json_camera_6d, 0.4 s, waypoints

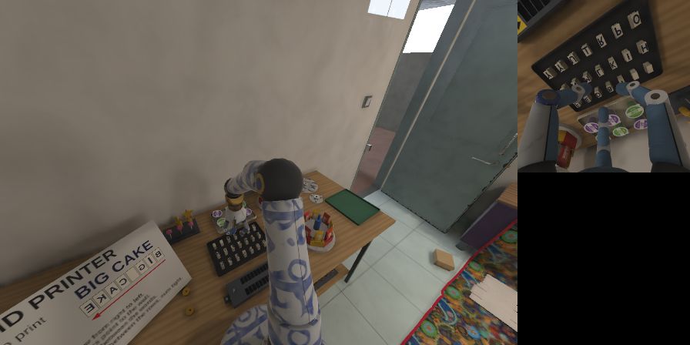R -100 261 790, -3 82 57, -87 -30 38, 42, tips 0 -29 146, 25 15 146, -25 14 146. Base. Camera 770, 0 -84 -55
{"arm": {"position": [-0.100, 0.261, 0.790], "rotation": [-0.483, 0.488, -0.727, -0.875, -0.301, 0.380], "gripper": 0.042, "thumb": [0.000, -0.029, 0.146], "index": [0.025, 0.015, 0.146], "middle": [-0.025, 0.014, 0.146]}, "base": [0.000, 0.000, 0.000]}

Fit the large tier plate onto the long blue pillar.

{"arm": {"position": [-0.100, 0.261, 0.790], "rotation": [-0.483, 0.488, -0.727, -0.875, -0.301, 0.379], "gripper": 0.042, "thumb": [0.000, -0.029, 0.146], "index": [0.025, 0.015, 0.146], "middle": [-0.025, 0.014, 0.146]}, "base": [0.000, -0.008, 0.000]}
